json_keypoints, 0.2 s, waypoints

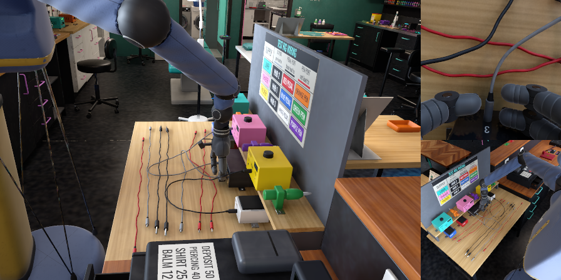R 730 -453 829, 2 0 -100, 19 98 0, 21, tips 0 -23 159, 15 21 160, -15 21 160. Base. Camera 304 -1469 1501, 32 85 -43, 94 -33 5
{"arm": {"points": [727.2, -453.2, 948.8, 726.2, -473.2, 828.7, 734.0, -433.2, 828.9], "thumb": [0.0, -22.7, 159.2], "index": [15.2, 20.5, 160.4], "middle": [-15.2, 20.7, 160.2]}, "base": [0.0, 0.0, 0.000]}

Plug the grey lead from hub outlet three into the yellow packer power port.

{"arm": {"points": [719.5, -452.1, 976.7, 718.4, -472.2, 856.7, 726.3, -432.1, 856.8], "thumb": [0.0, -22.6, 158.6], "index": [15.2, 20.9, 160.3], "middle": [-15.2, 20.8, 160.3]}, "base": [0.1, -0.1, 0.000]}
